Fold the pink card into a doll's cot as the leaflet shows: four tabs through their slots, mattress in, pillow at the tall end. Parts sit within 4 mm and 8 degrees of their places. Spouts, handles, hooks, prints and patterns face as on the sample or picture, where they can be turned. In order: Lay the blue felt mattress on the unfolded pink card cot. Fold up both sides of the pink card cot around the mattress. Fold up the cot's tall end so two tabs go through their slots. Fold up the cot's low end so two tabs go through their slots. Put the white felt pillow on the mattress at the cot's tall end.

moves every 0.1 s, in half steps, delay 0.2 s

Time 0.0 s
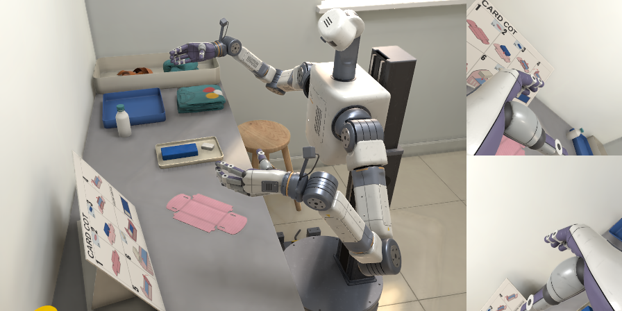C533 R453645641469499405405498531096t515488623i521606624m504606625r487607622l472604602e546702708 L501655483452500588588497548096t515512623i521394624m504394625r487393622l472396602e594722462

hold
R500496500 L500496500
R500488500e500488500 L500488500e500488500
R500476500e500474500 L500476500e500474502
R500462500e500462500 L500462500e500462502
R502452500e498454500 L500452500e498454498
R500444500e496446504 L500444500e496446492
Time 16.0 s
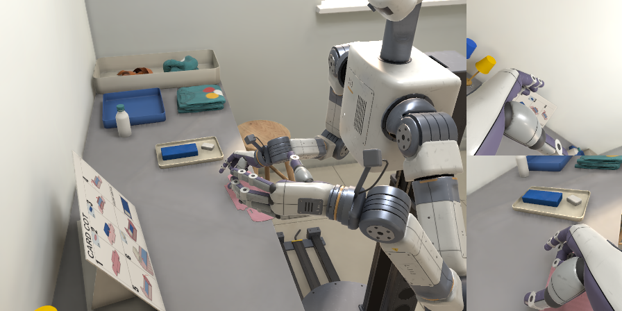C533 R489712545437575478467501595051t515502625i515592626m506544574r490540566l478539559e585706584 L512613414453500588588497547096t515512623i521394624m504394625r487393622l472396602e604680392

R441488592504506488500e450488536
R441492594504506488500e452484536
R441496592504506488500e456482534
R443500588504504490500e458480532
R445502586504504490500e460480530
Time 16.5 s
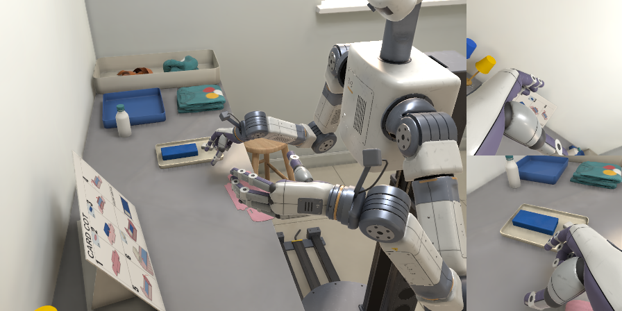C533 R474705568444581482471501596051t515502625i515592626m506544574r490540566l478539559e572703592 L511613415453500588588497547096t515512623i521394624m504394625r487393622l472396602e604680392

R448506582504504490500e462480528
R452508578504506490500e466480526
R454514572504504492500
R458522564502504494500
R464532556502502496500
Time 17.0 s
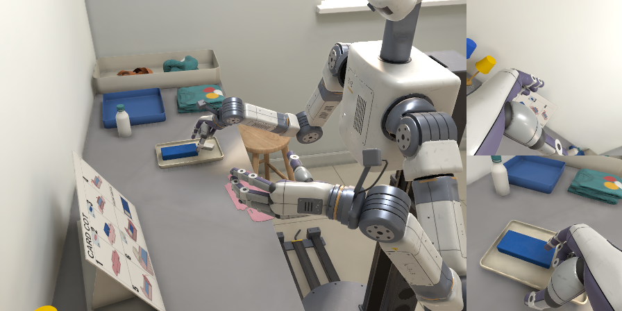C533 R461706590452587487475501597051t515502625i515592626m506544574r490540566l478539559e562698600 L511613415453500588588497547096t515512623i521394624m504394625r487393622l472396602e605680392

R474530542502502498500
R484524528
R492514514
hold
hold
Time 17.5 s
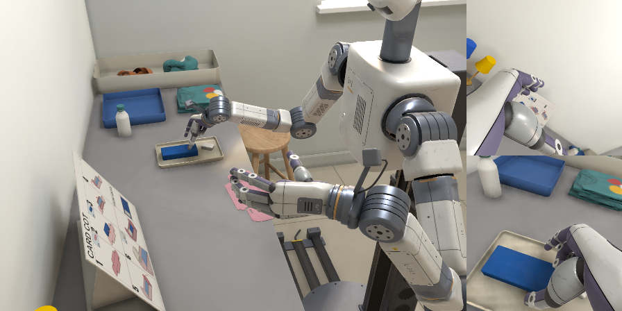C533 R453713603455588489477500597051t515502625i515592626m506544574r490540566l478539559e558696602 L511613415453500588588497547096t515512623i521394624m504394625r487393622l472396602e605680392

hold
R492504498t500502500i500499500l501500500
R482510496t500510500i500491500m500500498r500500498l501500499
R470518492t500503500i500497500m500499500r499500500l501500500
R466524490500498500500t501511500i501489500m500500498r500500498l500500499
R472528490t500495500i500505500m500500501r500500501l500500501e480496492
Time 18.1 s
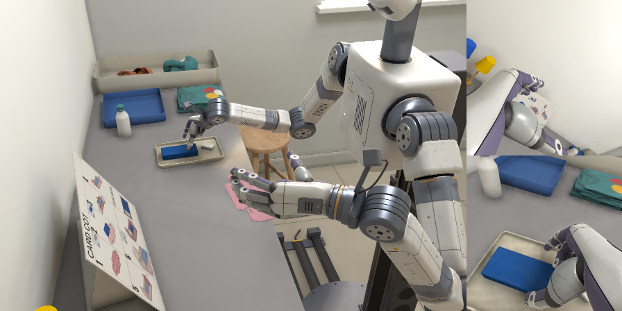C533 R451715603454588489477500597047t515505625i515589626m506544573r490540565l479539559e557696602 L512613415453500588588497547096t515512623i521394624m504394625r487393622l472396602e605680392

R484528496
R494524500m500500502
R500520500i500502499
hold
hold
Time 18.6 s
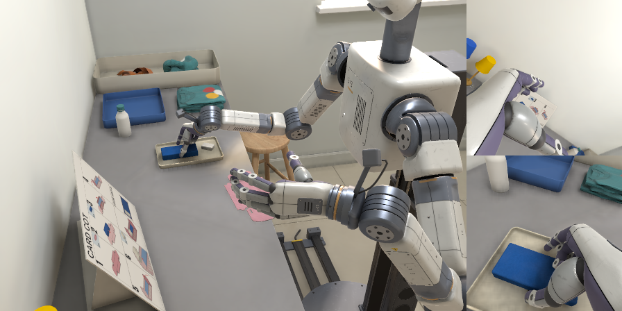C533 R445721602455588489476500597048t515504625i515590626m506544574r490540566l479539559e553695599 L511613414453500588588497547096t515512623i521394624m504394625r487393622l472396602e605680392

hold
Rt500504499i500494500
Rt500509499
R500502500t500504500i500494500
Ri500499500
Rt500505500i500494500m500500499l500500499
